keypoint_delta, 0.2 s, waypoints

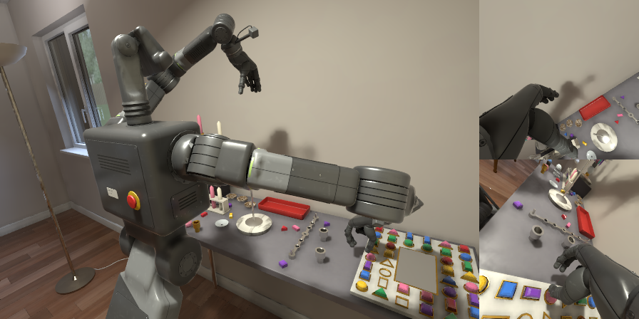R 353 543 688, 1 100 1, -61 0 80, 32, tips 15 24 124, 23 70 125, 6 71 125, -10 40 63, -22 39 57. L 37 17 934, 0 100 0, -58 0 -81, 96, tips 15 12 123, 21 -106 124, 4 -106 125, -13 -107 122, -28 -104 102. Base. Camera 608, -3 29 96, 100 9 0

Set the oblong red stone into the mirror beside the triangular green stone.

R444493519503500503503500503t500499500i500500500m500500500r500499503l500500502 L499500500501500500501500500 B500500500
